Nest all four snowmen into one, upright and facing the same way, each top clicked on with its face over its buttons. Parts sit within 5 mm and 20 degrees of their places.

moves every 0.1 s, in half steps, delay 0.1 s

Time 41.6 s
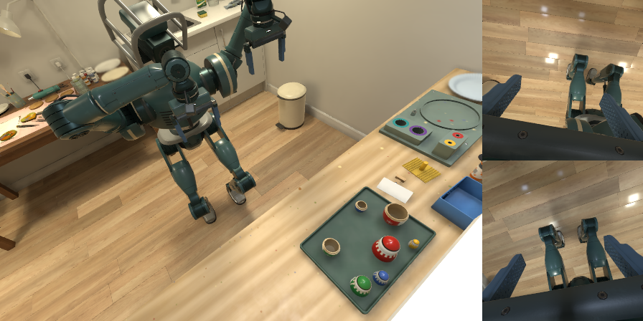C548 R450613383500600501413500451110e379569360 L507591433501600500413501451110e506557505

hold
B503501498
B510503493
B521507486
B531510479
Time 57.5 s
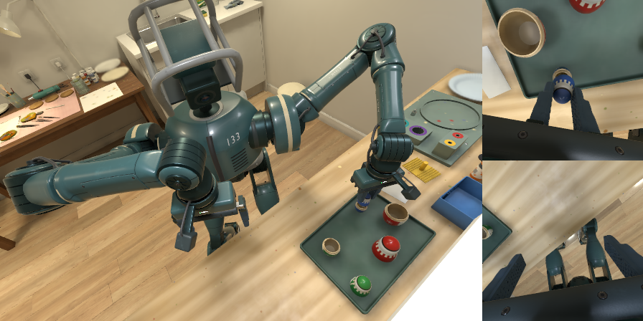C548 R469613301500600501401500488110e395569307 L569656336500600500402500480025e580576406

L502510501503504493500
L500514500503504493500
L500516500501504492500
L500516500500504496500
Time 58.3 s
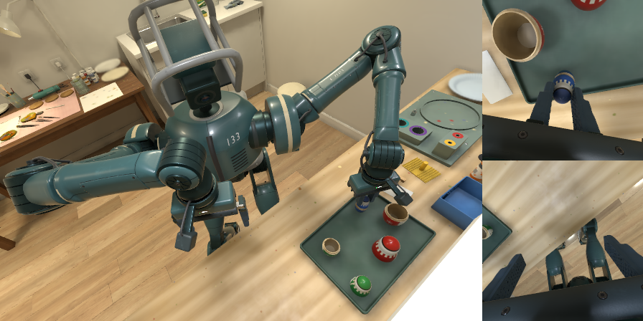C548 R469613301500600501401500488110e395569307 L569661336506600502401506484025e582577402

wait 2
L500502500
L500506500
L498510499
L498512499
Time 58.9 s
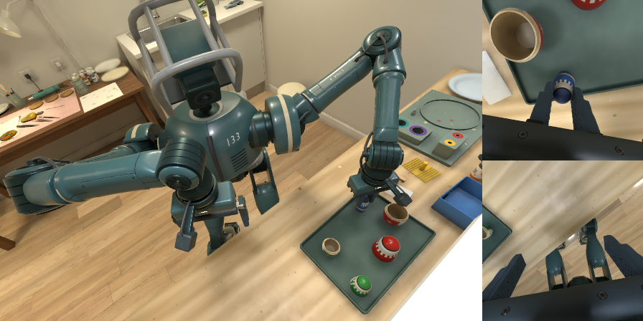C548 R469613301500600501401500488110e395569307 L569662336506600502401506484025e582577402

L500512500
L502512501
L502514501
hold
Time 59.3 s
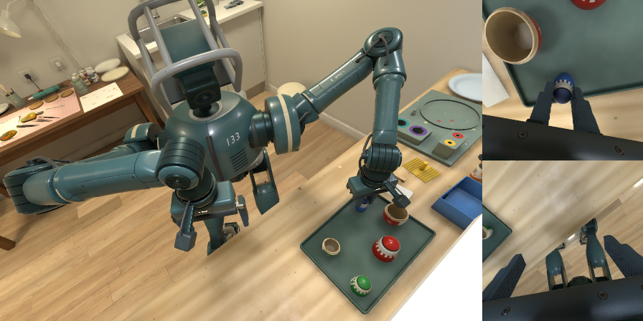C548 R469613301500600501401500488110e395569307 L569663336506600502401507484025e583578401

hold
L501510503
hold
L501508503
L500496500502498501500
L499482497502494501500
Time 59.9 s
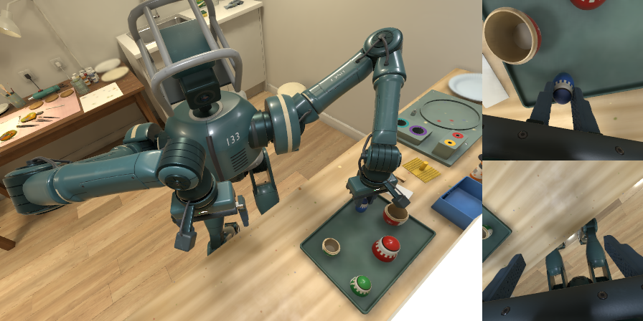C548 R469613301500600501401500488110e395569307 L569664336506600502401506484025e583578401

L489460489500480500500
L478442478500464500500e494484487
L466446467503448499500e497478464
L458458460502434501500e496476447
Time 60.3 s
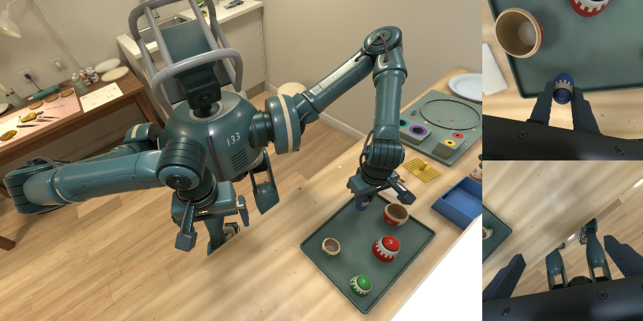C548 R469613301500600501401500488110e395569307 L567656334506600503405506470025e582576401

L450478452500422500500e488468433
L445492448500412500500e477456422
L442500445500408500500e464450417
L443500443500408500500e467462420
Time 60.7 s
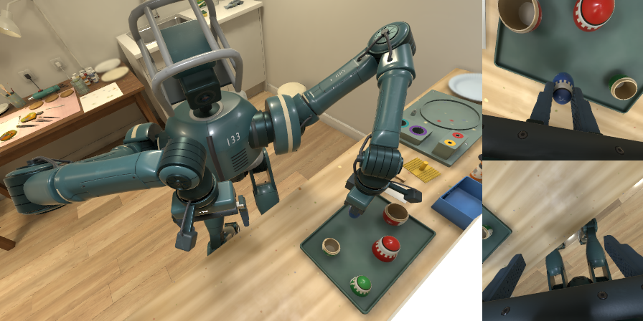C548 R469613301500600501401500488110e395569307 L556650324504600506435507425025e579569386

L443500443498410499500e478484426
L445500448498414499500e495506438
L454500454499424502500e497512447
L462500461499436502500e500514457
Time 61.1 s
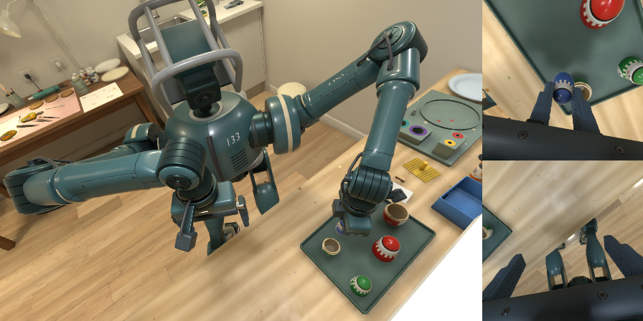C548 R469613301500600501401500488110e395569307 L544650312500600507494507400025e574564370

L473500472498454499500e504516469
L481500482498470499500e507516481
L491500490499484502500e506510491
Le501504496
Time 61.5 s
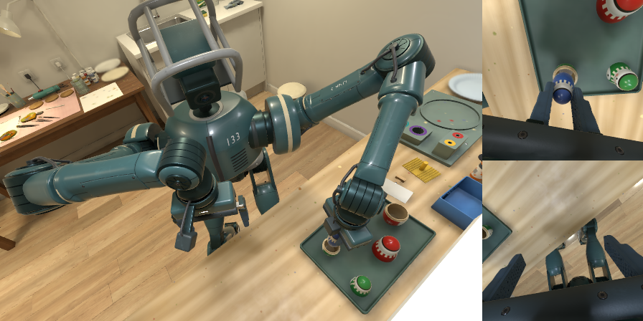C548 R469613301500600501401500488110e395569307 L538650306497600506529506405025e575567363

L500502500500500500500
hold
hold
L500506500498500499500
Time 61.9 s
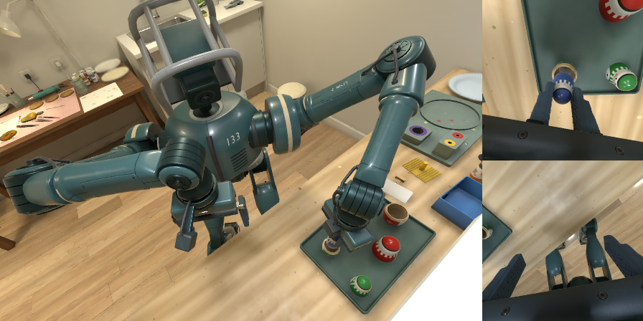C548 R469613301500600501401500488110e395569307 L538650305497600506532506405025e575567362

L500514500
L501526503497500497500
L502534501
L499538502
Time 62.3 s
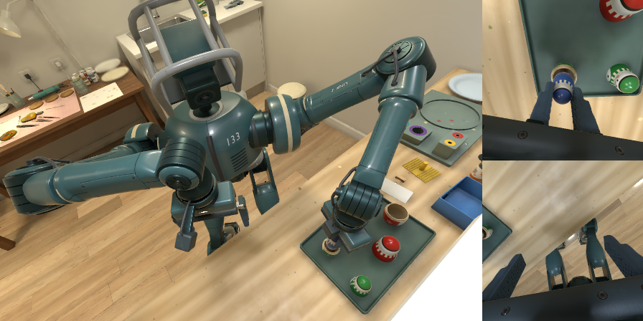C548 R469613301500600501401500488110e395569307 L538653306498600504532505405025e575567361

L499538502
L500530500
L500520500
L500510500
